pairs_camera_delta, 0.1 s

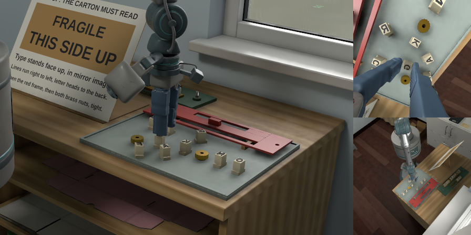R -34 25 1314, -5 93 37, -39 32 -86, 25. Base. Camera 576, 6 -93 -37

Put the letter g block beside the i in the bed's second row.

position x=+0 y=+0 z=+1 rotation rx=-0.1 ry=+0.0 rz=+0.1 | base forward=+0 left=+0 turn_left=+0.0
